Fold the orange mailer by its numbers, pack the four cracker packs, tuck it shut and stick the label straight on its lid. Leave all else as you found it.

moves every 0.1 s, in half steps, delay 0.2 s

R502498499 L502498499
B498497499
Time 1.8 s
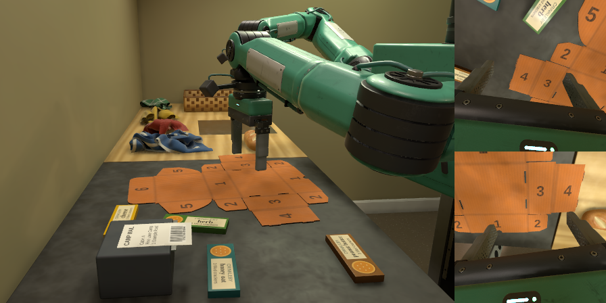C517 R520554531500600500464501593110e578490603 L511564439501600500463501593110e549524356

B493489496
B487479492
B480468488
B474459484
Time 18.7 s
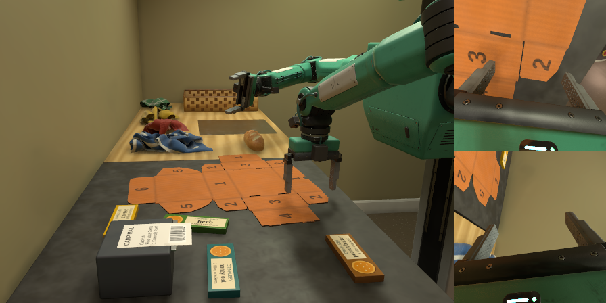C517 R502548568442507419509401485107e595536682 L552593471500600499598501520106e585500393

R482522447476512456500e443540472
R490522443483508456500
R499526436487504454500
R506528434491502455500e436510464
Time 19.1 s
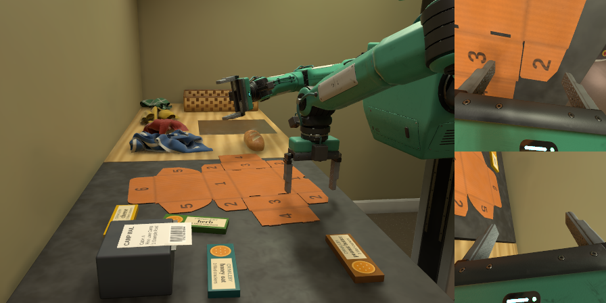C517 R496551559435508424479403507107e585545677 L552592471499600499598501520106e585500393

R514532431497500456500e434500462
R523534431503498458500e434490462
R532534433507496458500e435482458
R540536437510496461500e438478456
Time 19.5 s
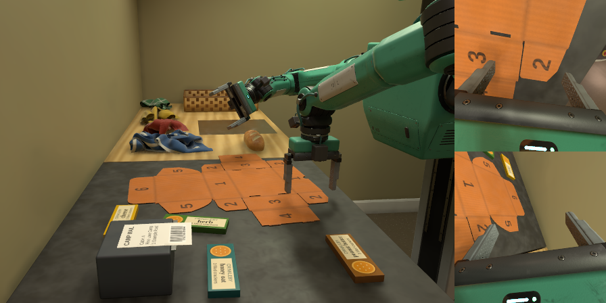C517 R497557545439524424449415514107e572547670 L552593471500600499598501520106e585500393

R544536444516496462500e440470457
R549536451520494463500e442462455
R551534460523494466500e446456456
R553534470525494468500e453454460
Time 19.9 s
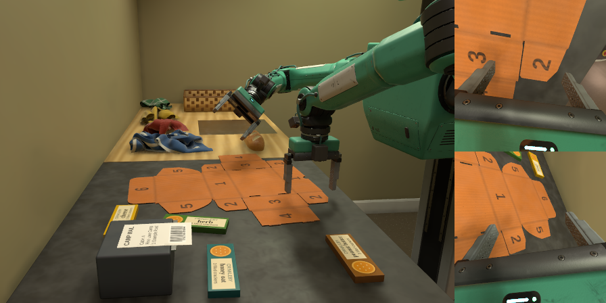C517 R504565532451546425426433507107e559543662 L552593471500600499598501520106e585500393

R555532481527494471500e459452461
R553528491530496474500e461446461
R551528499532496476500e465444460 Le500502502
R548524506531496478500e471446463
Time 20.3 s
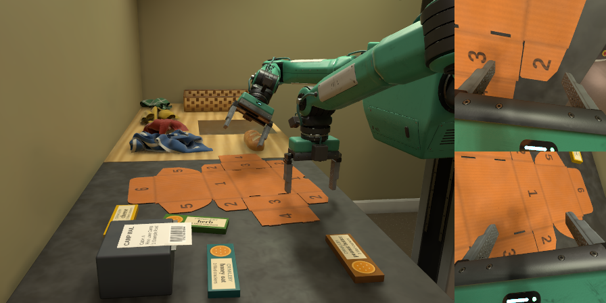C517 R515573526468568434413452493107e550533654 L552592471499600499598501520106e585499393

R546522516531498480500e477444463
R543516521530500482500e481440463
R540514525532500484500e484444470
R535508528530500486500e488452471
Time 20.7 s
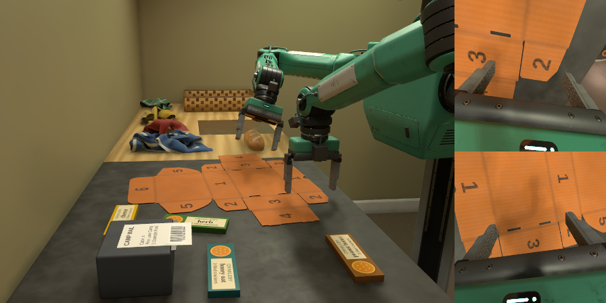C517 R524578527481585451407469482107e544521646 L552592471500600500598501520106e585499393

R530506531529502488500e490452469
R528504532527502487500e493454474
R524500532525502489500e497456477
R522498531522502490500e498460479
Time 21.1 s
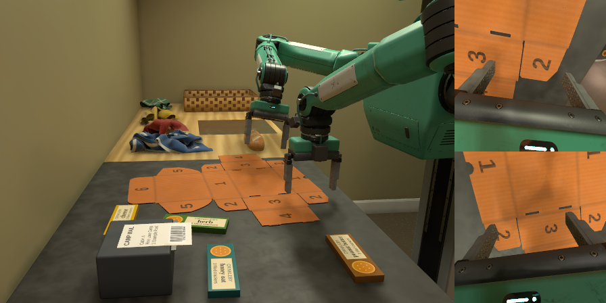C517 R532581533490595471404483478107e541510641 L552593471500600499598501520106e585499393

R519498528522502494500e498464479
R517496526520502494500e498472481
R514496523515504495500e501474486
R512494521513504497500e502476490
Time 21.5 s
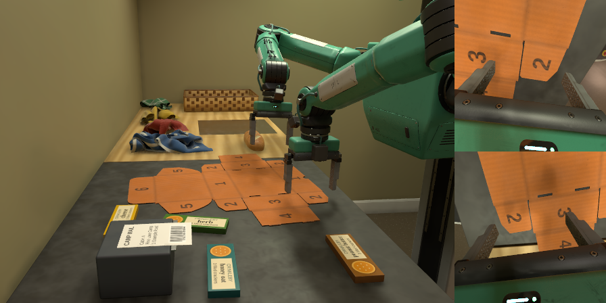C517 R536581540497599487403494477107e541501636 L552592471499600499598501520106e585499393

R511496517511502496500e501482488
R508496512509500498500e500488492
R505496507504500499500e499492494
R503498505
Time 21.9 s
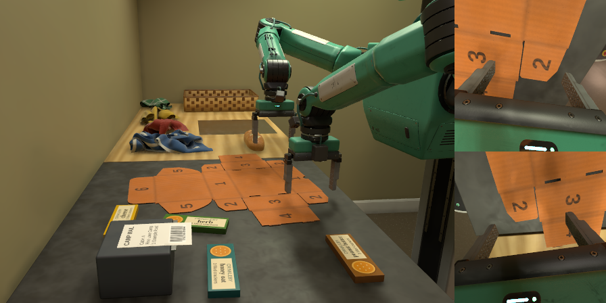C517 R538581544500600497402499479107e542496634 L552593471500600499598501520106e585499393

hold
hold
hold
R503522495502500500500
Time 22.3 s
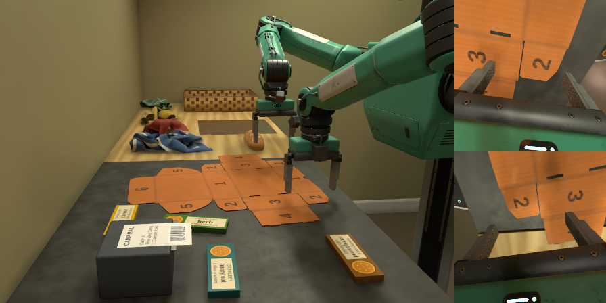C517 R538580545500600499402500479107e542495634 L552593471499600500598501520106e585499393

R506546493
R506560491
R504554493500502500500
R503534495
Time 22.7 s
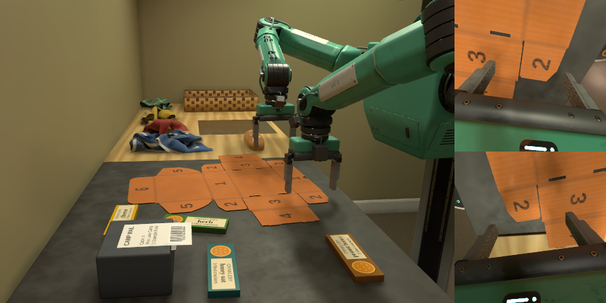C517 R539585545500600500402500479107e540497632 L552592471499600500598501520106e585499393

hold
hold
hold
R502514498499498504500e495502493 L505516503500498502500
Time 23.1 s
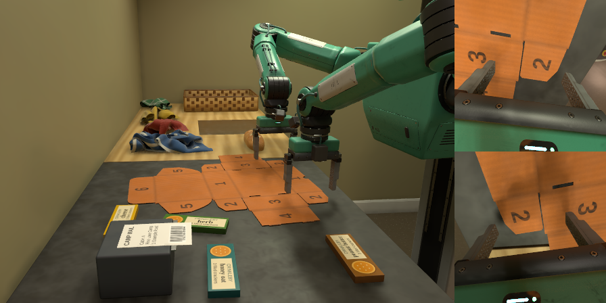C517 R539593543501600500402501480107e537502629 L552593471500600500598501520106e585499393

R502528498499498506500e492508488 L507534508497498504500
R502530498 L507536506
R502524500499500504500 L504526503499500504500
R502520500 L502520500
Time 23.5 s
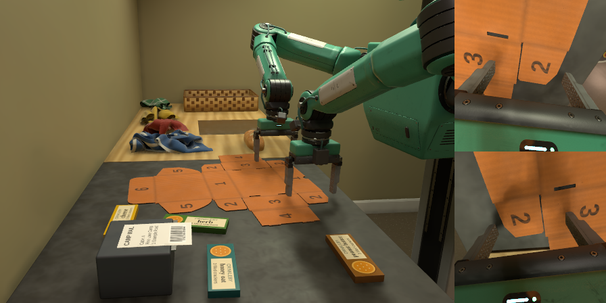C517 R539596543498600500402498479107e536502628 L553596472498600499598502521106e583501394

R502524500500500502490 L502524500500500502491
R500526500 L500526500
R498528500500500502488 L500526500500498502483
L494528499
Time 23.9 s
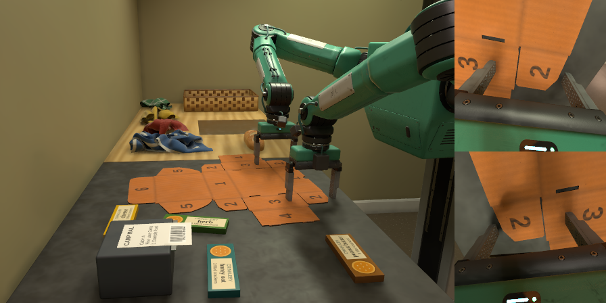C517 R540598543498600500402498479100e536503627 L553598472498600499598502521105e582502394

R492530498
hold
hold
R496522501500502490500 L496522499500498490500
